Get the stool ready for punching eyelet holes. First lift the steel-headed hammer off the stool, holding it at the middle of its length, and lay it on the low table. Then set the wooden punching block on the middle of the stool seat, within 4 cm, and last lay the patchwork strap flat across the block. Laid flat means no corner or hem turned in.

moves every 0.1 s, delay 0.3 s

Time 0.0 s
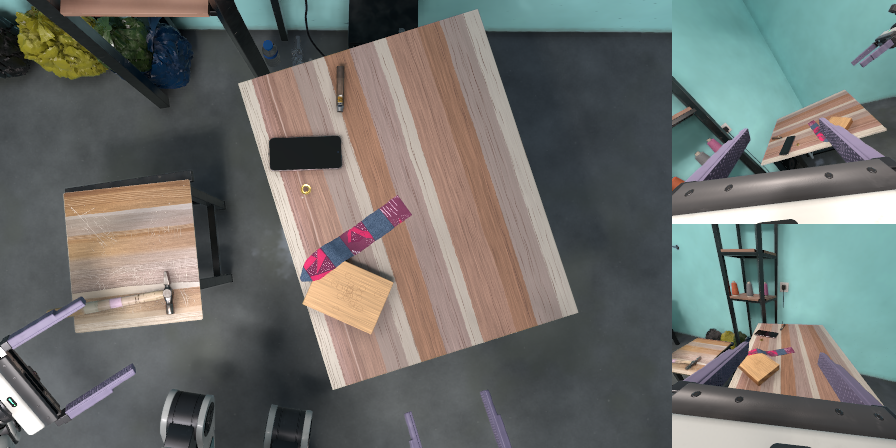C588 R549769183474529592597511523128e538808084 L412745216583517553544538419128e333803162

hold
R500502500 L500503500
R500509500e500509500 L500509500e500509500
R500517500e501518500 L500516500e500517502
R500523500e499522500 L500523500e500522500
R500526500e496523499 L500526500e501525495
R500525500e497522499 L500524500e501524496
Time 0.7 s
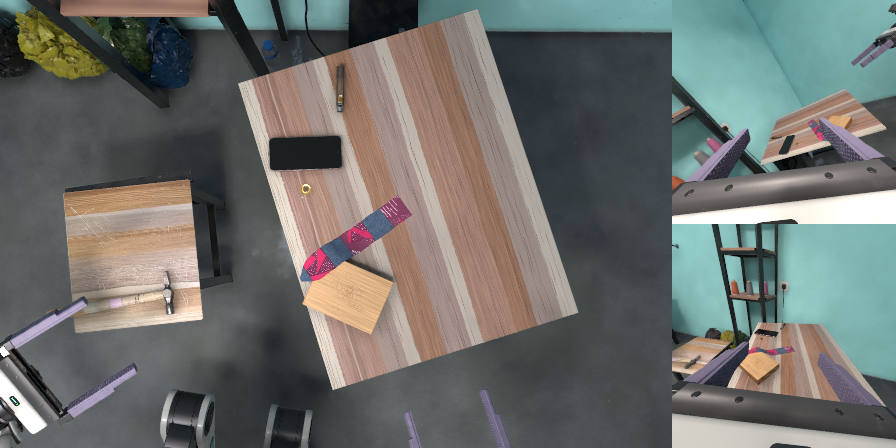C588 R549775183474529592597511523128e538813084 L412750216583517553544538419128e334807162

R500521500e500521500 L500521500e500521499
R500519500e501520500 L500520500e500520501
R500519500e501520500 L500519500e500519501
R500517500e503518501 L500516500e499517503
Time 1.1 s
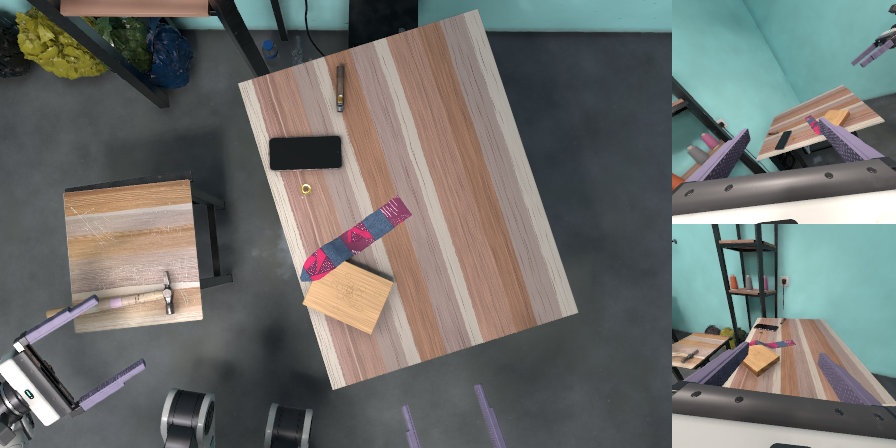C588 R549784183474529592597511523128e537823083 L412760216583516553544538419128e334818161

R500510500e506514502 L500511500e498511506
hold
L500500500
hold
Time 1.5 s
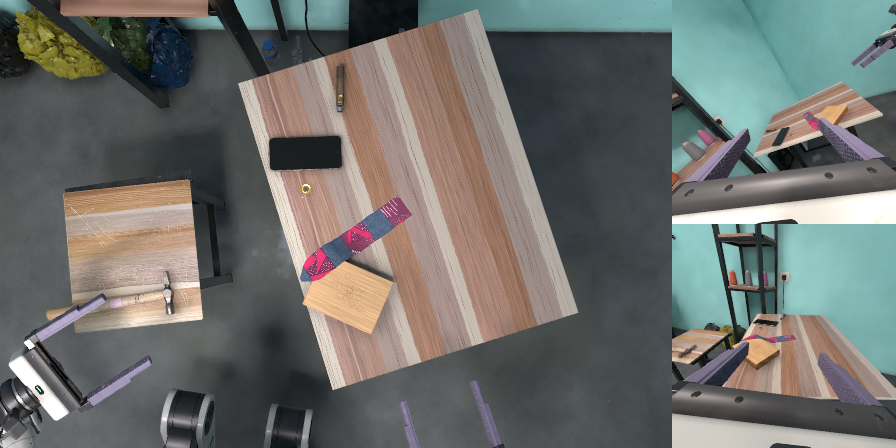C588 R549791183474529592597511523128e538830084 L412767216583517553544538419128e334825162

hold
hold
L496506501499500500500
L492514502498501500460
L487524504497502501460
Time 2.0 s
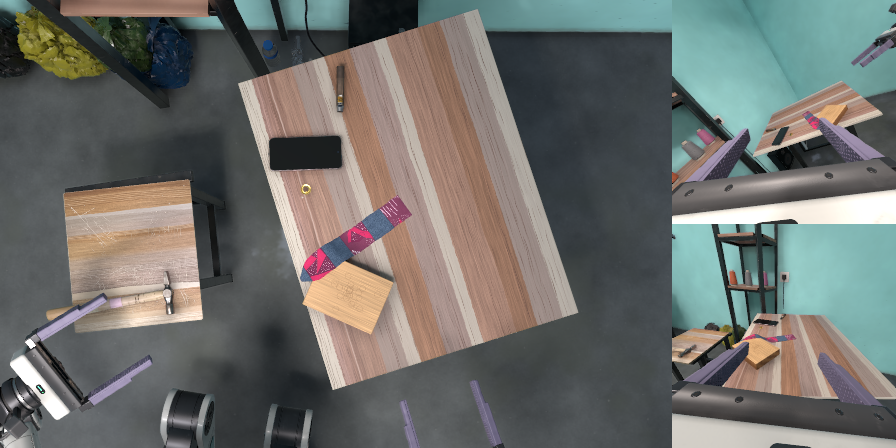C588 R549791183474529592597511523128e538830084 L412767216583517553544538419128e333825162

L482533505496503501460
L477540506495503501460
L475544507494503502468
L475545507493503503500e503510478
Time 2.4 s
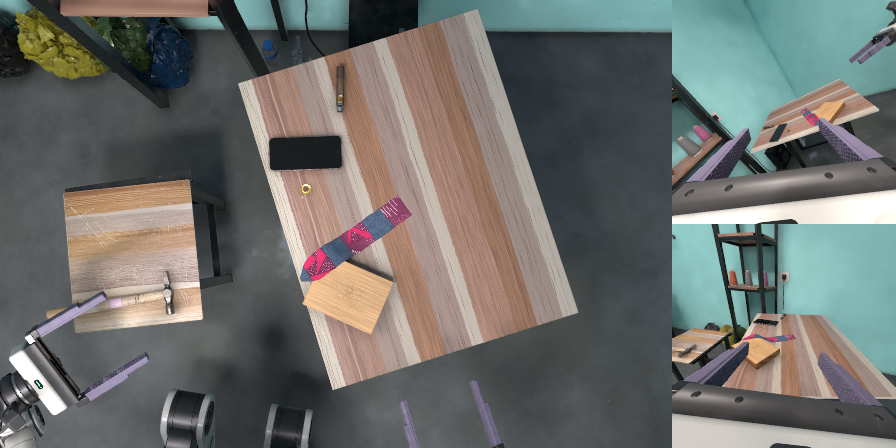C588 R549791183474529592597511523128e538830084 L408775217584519550542536416104e334830153

L475545507493504502500
L474545505492505503500
L472545502491505503500
L472545500491505504500
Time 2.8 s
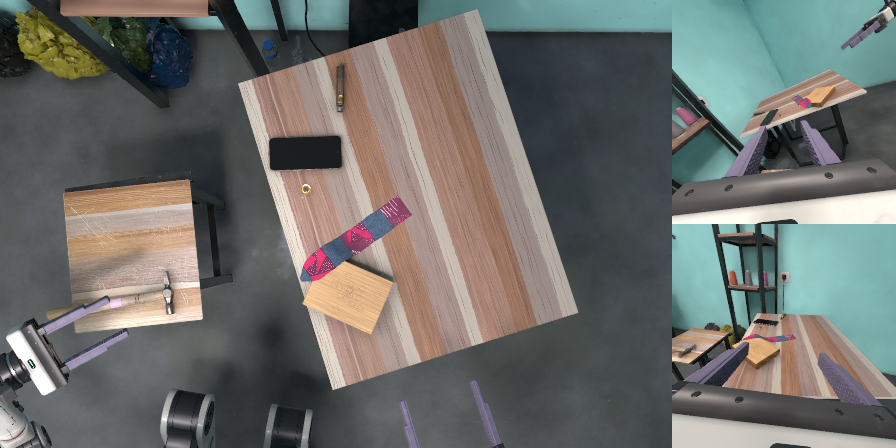C588 R549791183474529592597511523128e538831084 L397794220586525544537529411062e335835142

L472546498491505504500
L471545498491505505500e491494496
L471544497490505505500e491493501
L473543497490505505500
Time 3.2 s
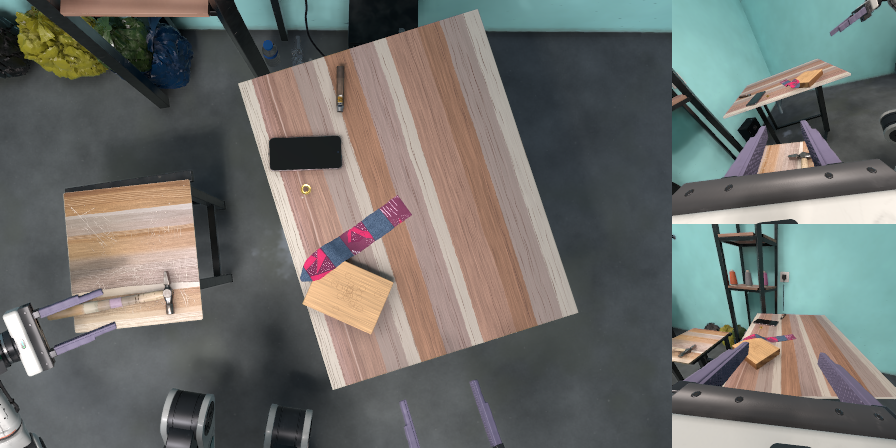C588 R549791183474529592597511523128e538830084 L383817221588535531527517405062e331834137

L475541497492505506500e484487501
L479533497493504505500e481484500
L485524498495503504500e486488501
L491515499497502503500
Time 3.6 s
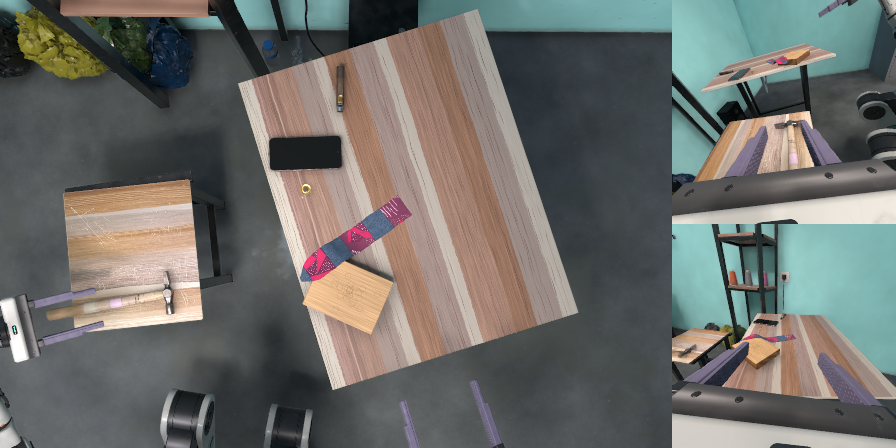C588 R549791183474529592597511523128e538830084 L372833220588544520519506402062e326830138

L496507499498501502500
L499503500
hold
hold
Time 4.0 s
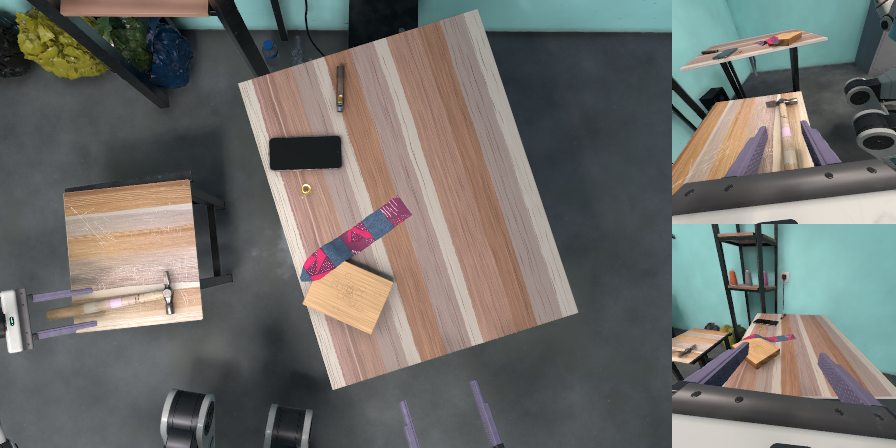C588 R549791183474529592597511523128e538830084 L366843219586549513514500401062e322827139

hold
L505503501500499500500
L511507502
L518514502
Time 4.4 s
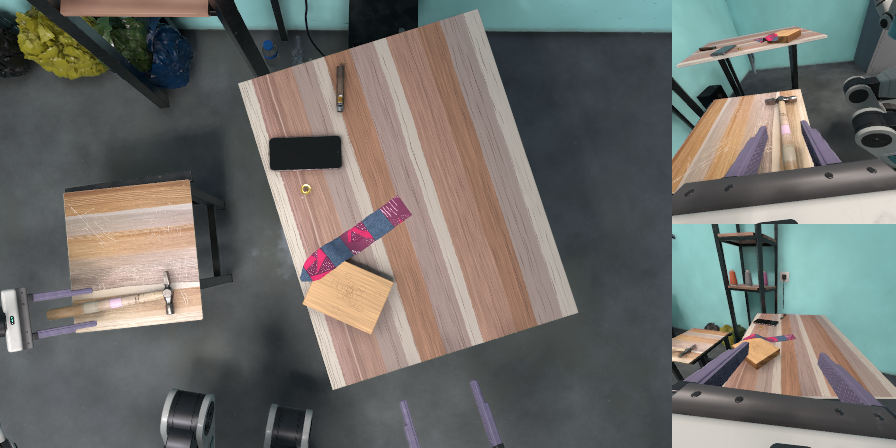C588 R549791183474529592597511523128e538830084 L366843219586550512514500401062e322827139

L522519503500499500500
L518521503
L510519502
L504515501
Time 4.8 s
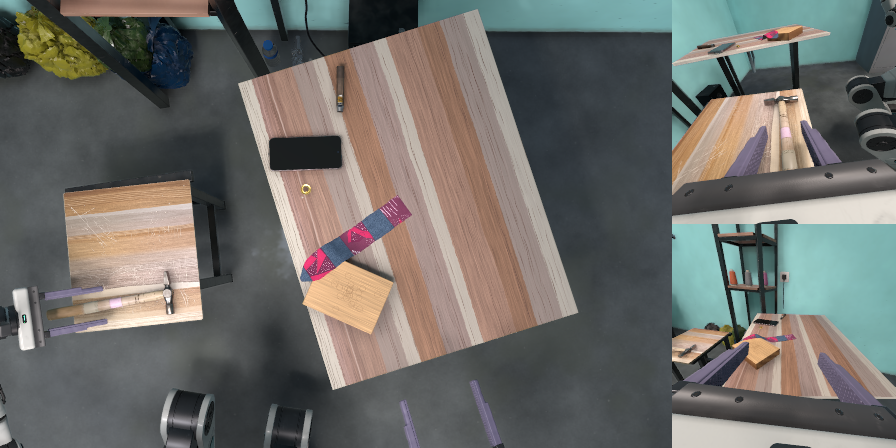C588 R549791183474529592597511523128e538830084 L374849220586550513515500401062e326830138

L501511500
L500506500
L500502500
hold
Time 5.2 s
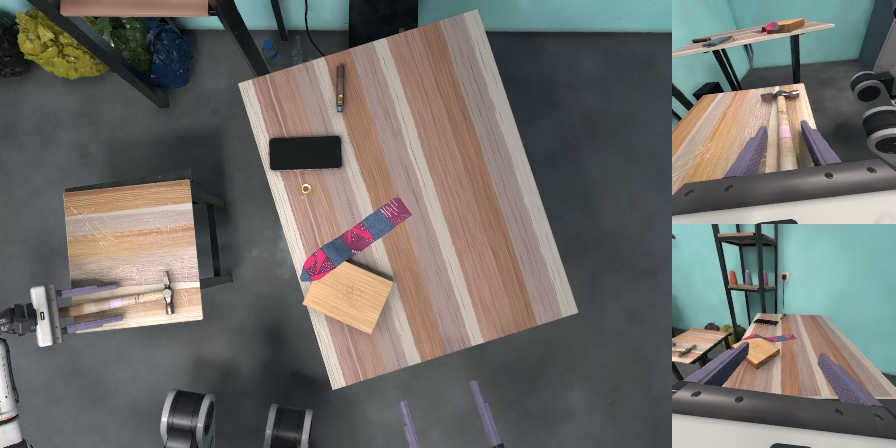C588 R549791183474529592597511523128e538830084 L376856221586550514516500401062e328832137

L500502499500500501460
L500502499500500501460
L499502500500500501460
L499502500500500501460
L500502500500500500471
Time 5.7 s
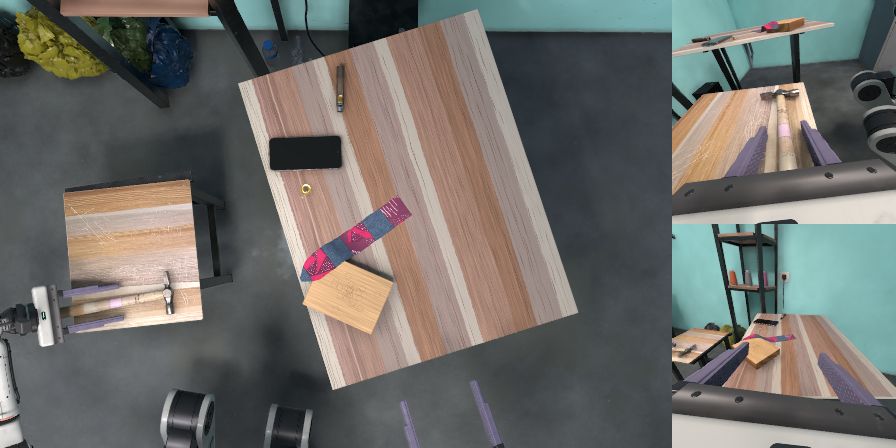C588 R549791183474529592597511523128e538830084 L377856221586550514516500401040e328832137

hold
hold
L500502500500500501500
hold
